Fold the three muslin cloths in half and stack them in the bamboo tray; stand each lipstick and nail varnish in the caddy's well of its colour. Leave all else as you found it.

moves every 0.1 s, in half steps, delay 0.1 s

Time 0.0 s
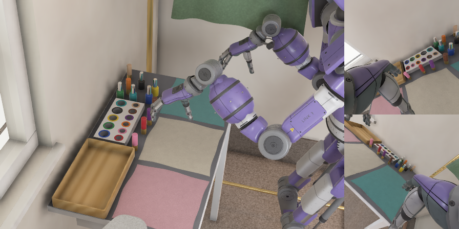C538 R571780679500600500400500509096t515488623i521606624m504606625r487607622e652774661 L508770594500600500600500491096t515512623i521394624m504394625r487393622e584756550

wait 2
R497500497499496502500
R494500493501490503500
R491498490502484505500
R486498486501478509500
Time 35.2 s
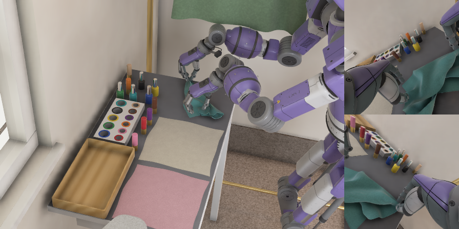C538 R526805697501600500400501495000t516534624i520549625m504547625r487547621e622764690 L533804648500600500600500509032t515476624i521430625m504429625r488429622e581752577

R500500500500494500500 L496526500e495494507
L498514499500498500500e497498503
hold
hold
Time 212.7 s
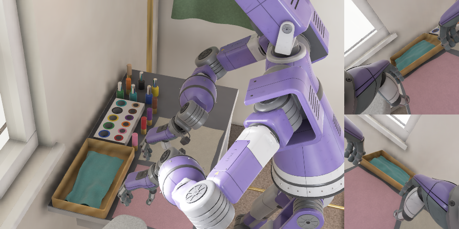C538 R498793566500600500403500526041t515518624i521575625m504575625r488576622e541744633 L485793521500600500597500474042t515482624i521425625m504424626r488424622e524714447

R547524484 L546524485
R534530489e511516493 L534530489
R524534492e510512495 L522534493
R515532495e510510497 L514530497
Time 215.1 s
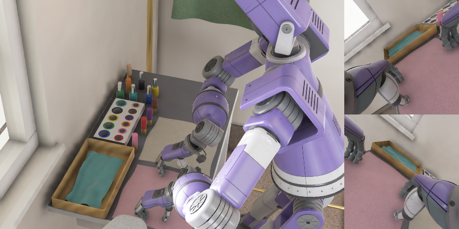C538 R509808564500600500403500525041t515518624i521575625m504575625r488576622e548752631 L496808519500600500597500474042t515482624i521425625m504424626r488424622e527721447

hold
hold
R500502500 L500502500
R500504500 L500504500
R500506500 L500506500
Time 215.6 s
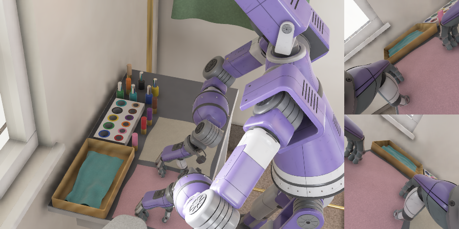C538 R509809564500600500403500525041t515518624i521575625m504575625r488576622e548752631 L496809519499600500597501475042t515482624i521425625m504424625r488424622e527722447

R500508500 L500508500
hold
R502508501500500500500 L500506500i500499500m501500500
Rt500501500m500501500
hold
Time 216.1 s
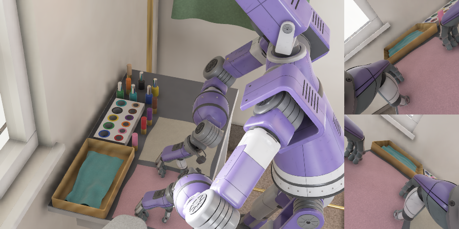C538 R509809564500600500403500525042t515518624i521575625m504575625r488576622e548752631 L496809519499600500597501475042t515482624i521426625m504425625r488424622e527722448

R500506500m500501501 Lt500499500
hold
Lt500499501
Rt500505500i500496500m500496500r500495500 Lt500495500i500504500m500504500r500505500
Rt500510500 Lt500490500
Rt500505500i500496500m500495500r500495500 Lt500495500i500505500m500505500r500505500
Rt501500500i500496500m500495500r500495500 Lt501499500i500505500m500505500r500505500
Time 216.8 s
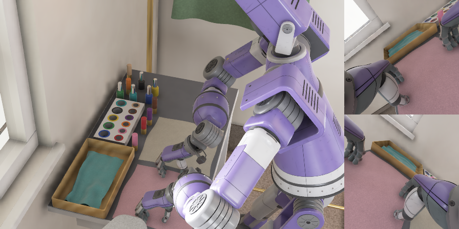C538 R509809564500600500403500525039t515519624i521572625m504574625r488572622e548752631 L496809519499600500597501475039t514481625i521427625m504426625r488428622e527722448

Rt501499500i500496500m500495500r500495500 L499506497500500500500i500505500m500505500r500505500
Ri500495500m500495500 L499504497i500505500m500505500
Rt501509499i500497500m500499500r500497500 Lt501486497i500506498m500502499r500503500
Rt502522496i500491498m500496499 Lt502474494i500512497m500504498
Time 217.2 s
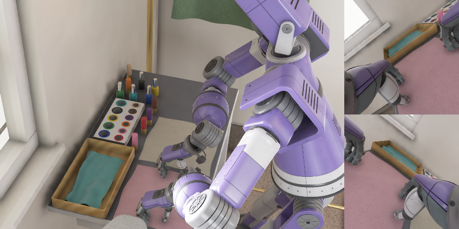C538 R508809564500600500403500525036t514518625i521568625m504569625r488567622e548752631 L496809519499600500597501474035t515482625i521431626m504432625r488433622e527722448

Rt503534490i500485495m500493497r500498500 Lt503467489i499518494m500507497r500503500
Rt503530490i499482494m501491497r500497500 L500502500t502477492i499513496
Rt501514495i499489497r500496500 Lt501491497i500506498m500505499r500504500
Rt500503500i500495499m500496500r500496500 Lt501496500i500505500m500502501r500504500
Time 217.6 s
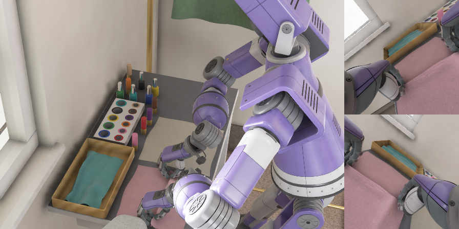C538 R508809564500600500403500525000t516545618i521558622m504563623r488564622e548753631 L496809519500600500597500474000t516456619i520443622m504439622r488436622e527722448

Rt500498502i500497500m500498501r500496500 Lt500501501i500503500r500504500
Rt500495502i500498500r500496500 Lt499504502i500502500m500500501r500504500
Rt500494503i500500501m500499501r500496500 Lt499505502i500501500m500500501r500504500
R502502501t500493502i500502501r500497500 Lt499507503i500499501
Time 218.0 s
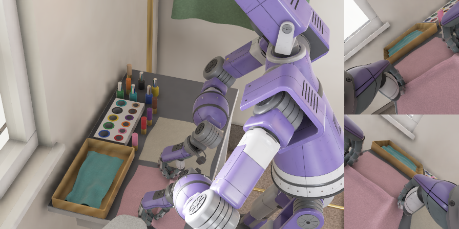C538 R508809564500600500403500525000t516543620i521556623m504560623r488559622e548752631 L496809519500600500597500474001t516458620i520443623m504441623r488441622e527722448

Rt499494502i500503501 Lt500506502m500499501
Rt499495502i500502501m500500501r500499500 Lt499511503i501491502m500493502r500492500
Rt500496502i500502501r500499500 Li501489502m499491502
Rt500496502 Lt500508502i501488502m499491502r500491500
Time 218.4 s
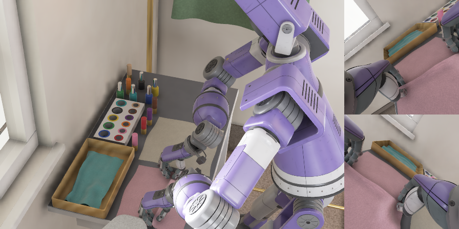C538 R508809564500600500403500525007t515537622i521558624m504560624r488556622e548752631 L496809519499600500597500474009t515465623i521442624m504440624r488442622e527722448

Rr500499500 Lt500507501i500491501m499493501r500496500
Ri500500501r500499500 Li500493501
Lt500506501m500496501
Rm500499501r500499500 Lt500503501m500496501r500501500
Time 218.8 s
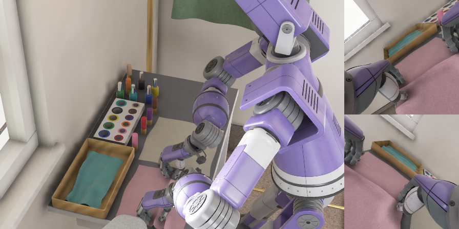C538 R508809564500600500403500525007t516537623i520558625m504559625r488555622e548752631 L496809519499600500597501474023t515471624i521433625m504433625r488434622e527722448

R502502501t500495501i501502500m500501501r500502500 Lt500496500i500503500m500504500r500505500
R502496501t500490501i501509501m500508501r500509501 L501504498i500505500
R502490501t499485501i500515500m500513500r500519500 L503502499t500495500i500506500m500505500r500505500
R503482499t500486500i500514500m500513500r500514500 Lt500495500i500506500m500505500r500505500
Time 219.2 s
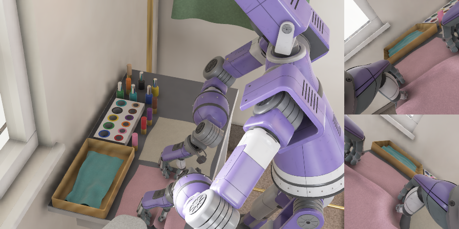C538 R509808564500600500403500525018t515530624i521563626m504564626r488560622e548752631 L496809519499600500597501474020t515469624i521434626m504435625r487438622e527722448

R503482499t500491500m500509500r500509499 Lt500496500i500508499m500505500r500505500
R503484499i500504500r500506500 Lt500495500i500508499m500505500r500505500
R503490499 Lt500495500i500508499m500505500r500506500
R501494498r500503500 Lt500495500i500507500m500505500r500505500
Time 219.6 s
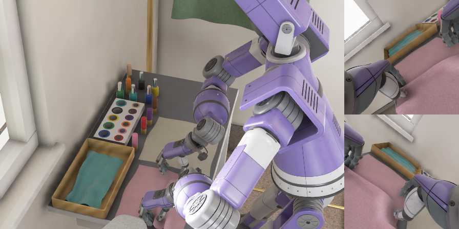C538 R509805564500600500403500525041t515519624i521575625m504575626r488574622e548752632 L496809519499600500597501475008t515464625i521440626m504441625r487444622e527722447

Lt500495500i500506500m500506500r500506500
Lt500494500i500508499m500506500r500506500
Lt500493500i500504499m500506500
Lt500493499m500506499
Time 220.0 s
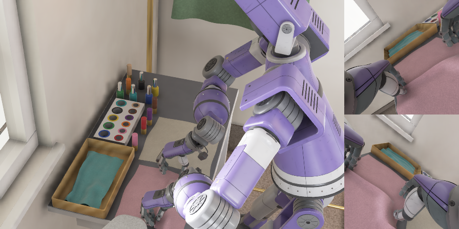C538 R509805563500600500403500525042t515518625i521575625m504575626r488576622e548752632 L496808519499600500597501475000t515460626i522444627m503447626r487452622e527722447

L503504499t500495498i499506498m501503499
R500500500 Lt501486495i499512496m501506497
Lt502479492i498516495m501508496
Lt502475491i498516494m501509496
